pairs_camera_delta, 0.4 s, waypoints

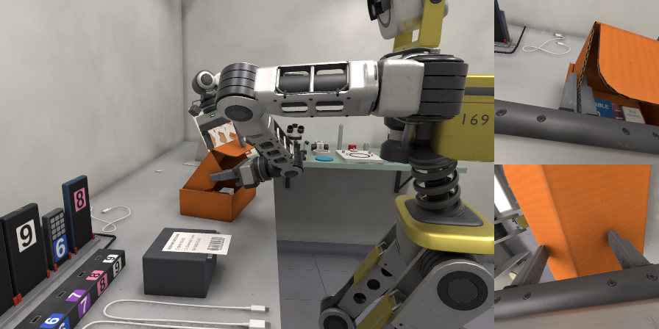R -58 -48 965, 34 94 9, -89 29 37, 90. L -85 34 864, -93 19 33, 28 -24 93, 3. Base. Camera 354, 2 -97 -23

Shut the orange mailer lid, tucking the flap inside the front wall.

R: position x=-14 y=+22 z=+10 rotation rx=+0.4 ry=+0.0 rz=+0.7 grip=-1 | L: position x=+0 y=-1 z=+0 rotation rx=+0.2 ry=+0.0 rz=+0.0 grip=+2
